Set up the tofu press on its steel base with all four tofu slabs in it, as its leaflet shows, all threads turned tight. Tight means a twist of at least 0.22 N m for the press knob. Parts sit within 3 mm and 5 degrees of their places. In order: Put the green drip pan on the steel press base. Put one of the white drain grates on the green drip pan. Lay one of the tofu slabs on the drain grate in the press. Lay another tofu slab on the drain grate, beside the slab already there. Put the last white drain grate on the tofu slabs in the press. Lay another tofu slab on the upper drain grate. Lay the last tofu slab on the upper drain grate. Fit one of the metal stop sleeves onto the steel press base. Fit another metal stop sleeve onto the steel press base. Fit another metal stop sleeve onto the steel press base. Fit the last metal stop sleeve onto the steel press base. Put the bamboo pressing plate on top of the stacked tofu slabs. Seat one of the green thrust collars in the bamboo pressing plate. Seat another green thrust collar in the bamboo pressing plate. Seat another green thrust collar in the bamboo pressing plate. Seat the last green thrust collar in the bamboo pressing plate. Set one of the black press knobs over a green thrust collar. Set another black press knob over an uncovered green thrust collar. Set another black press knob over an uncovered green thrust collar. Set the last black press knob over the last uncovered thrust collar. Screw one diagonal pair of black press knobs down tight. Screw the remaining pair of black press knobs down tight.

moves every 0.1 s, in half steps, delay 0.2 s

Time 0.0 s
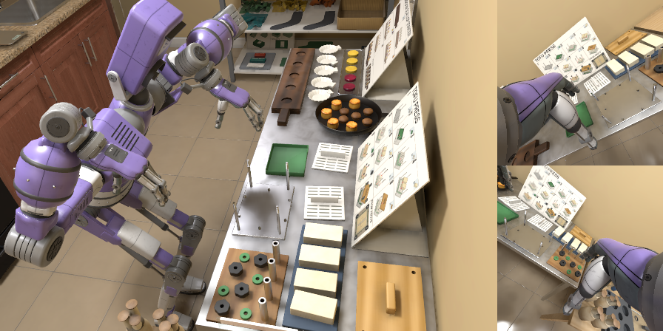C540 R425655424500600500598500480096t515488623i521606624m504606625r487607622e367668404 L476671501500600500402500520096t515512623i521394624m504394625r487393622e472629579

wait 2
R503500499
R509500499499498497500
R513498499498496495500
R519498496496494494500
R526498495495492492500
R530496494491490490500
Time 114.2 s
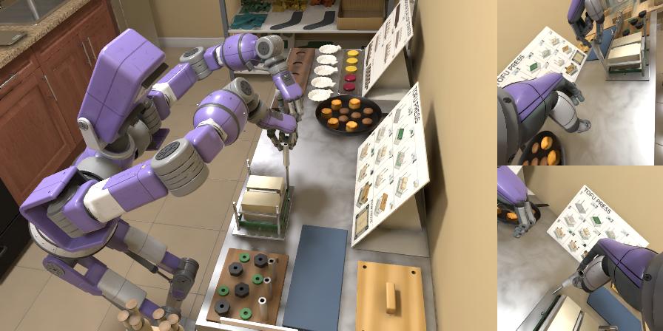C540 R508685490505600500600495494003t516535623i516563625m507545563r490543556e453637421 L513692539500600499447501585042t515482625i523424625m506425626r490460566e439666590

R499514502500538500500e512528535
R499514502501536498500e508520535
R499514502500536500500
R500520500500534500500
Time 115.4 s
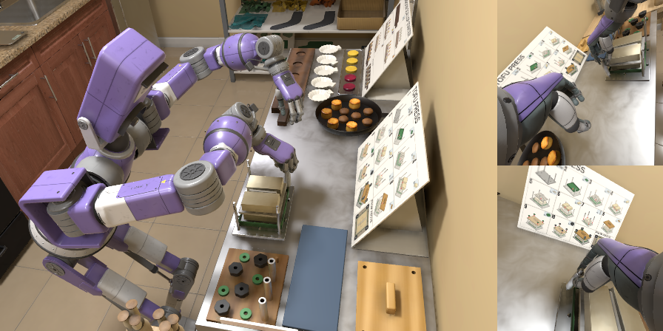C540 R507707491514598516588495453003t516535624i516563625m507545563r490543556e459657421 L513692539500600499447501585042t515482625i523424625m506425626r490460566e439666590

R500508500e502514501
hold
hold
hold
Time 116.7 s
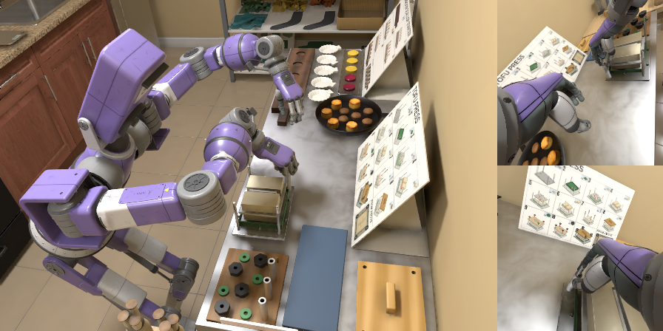C540 R507704490515597517588495453006t516534624i516565625m507545563r490543556e459657420 L513692539500600499447501585042t515482625i523424625m506425626r490460566e439666590

R487464418494492504500i499503500m500498507r500497507
R485486400493490506500t499496501i499501501m500500506r500499505
R484496397493490506500m500501504r500500504
R483500399493490506500m500501503r500500502
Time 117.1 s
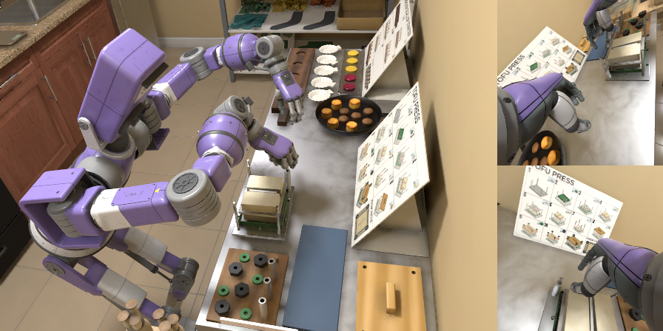C540 R505692477513598515590495457018t515524624i515571625m507543570r490540563e455652405 L513692539500600499447501585042t515482625i523424625m506425626r490460566e439666590

R483500399491492507500
R484502397491492507500r500500501
R483502399492490505500
R484508397493490506500
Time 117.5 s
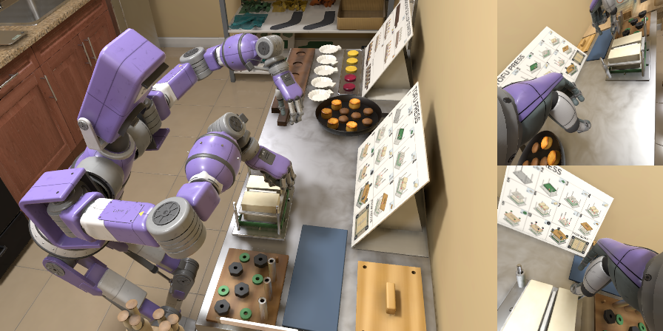C540 R502692456508599510593497464020t515522625i515571626m507544574r490540566e447652386 L513692539500600499447501585042t515482625i523424625m506425626r490460566e439666590

R483516399493490506500
R483524399492490505500
R484528404492492503500
R486528409492492503500
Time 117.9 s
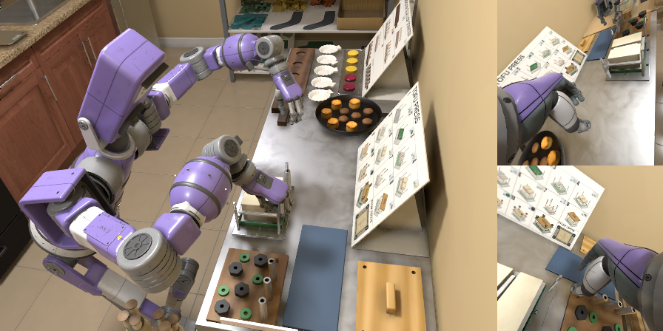C540 R498695434503600506596498471020t515522625i515571626m507544574r490540566e435656370 L513692539500600499447501585042t515482625i523424625m506425626r490460566e439666590

R487526418494492504500
R489520434494494504500
R492514454
R496508477497498501500
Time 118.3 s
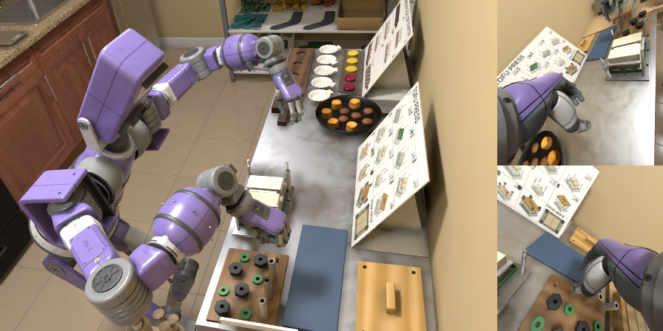C540 R495700415501600501597500477020t515522625i515571626m507544574r490540566e423661360 L513692539500600499447501585042t515482625i523424625m506425626r490460566e439666590

hold
hold
hold
hold
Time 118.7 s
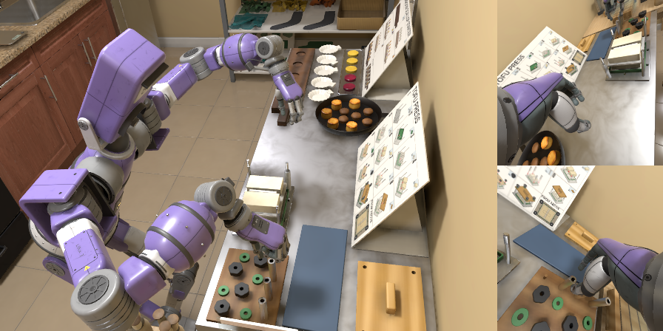C540 R494702411500600500598500478020t515522625i515571626m507544574r490540566e421661359 L513692539500600499447501585042t515482625i523424625m506425626r490460566e439666590

R499514502
R499530504
R499538502
R500532500t500504500i500495500
R500522500t500507500i500493500
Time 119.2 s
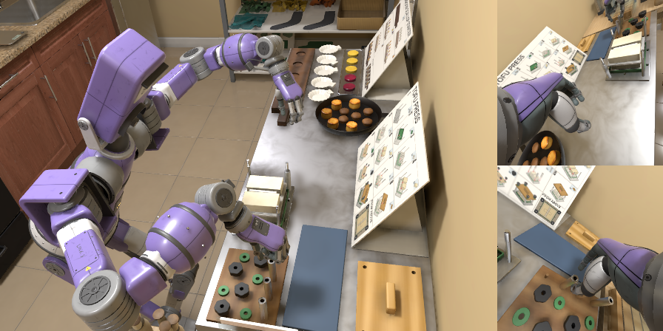C540 R494705412500600499598500478020t515522625i515571626m507544574r490540566e421663359 L513692539500600499447501585042t515482625i523424625m506425626r490460566e439666590

R500512500i500493500
Rt500506500i500493500
R500502500t500505500i500493500
Rt500506500i501493500
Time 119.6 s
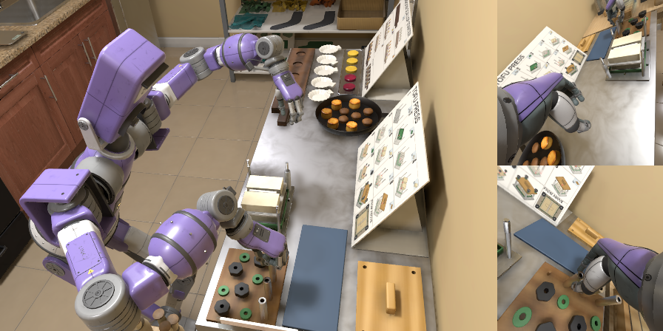C540 R494709411500600500598500478010t515529625i515564626m507544574r490540566e421665359 L513692539500600499447501585042t515482625i523424625m506425626r490460566e439666590

Rt500502499i500496499
Rt501507498i502491497r500500499
Rt501513496i502487495m500500497r500500497
Rt502516495i503485495
